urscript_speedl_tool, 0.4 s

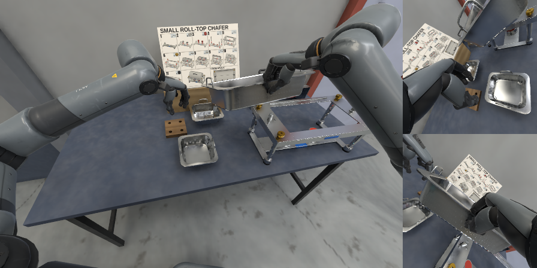R 212 248 437, -8 98 16, -39 -18 90, 0, tips 17 42 123, 24 56 124, 6 55 125, -13 57 121. L -87 345 472, -2 100 0, -61 -1 -80, 39, tips 17 -19 123, 26 -75 125, 6 -75 124, -13 -40 66. Base. Camera 603, 0 71 70, 100 0 0

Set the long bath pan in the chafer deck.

speedl(in_tool([-0.129, -0.051, 0.024, -0.17, -0.04, 0.09]), a=5) # right
rq_move(254) # right
set_thumb([0.000, 0.000, 0.000]) # right
set_index([0.000, 0.000, 0.000]) # right
set_middle([0.000, 0.000, 0.000]) # right
set_ring([0.000, 0.000, 0.000]) # right
speedl(in_tool([0.000, 0.000, 0.000, 0.00, 0.00, 0.00]), a=5) # left
rq_move(151) # left
set_thumb([0.000, 0.000, 0.000]) # left
set_index([0.000, 0.000, 0.000]) # left
set_middle([0.000, 0.000, 0.000]) # left
set_ring([0.000, 0.000, 0.000]) # left
set_base([0.000, 0.000, 0.000])
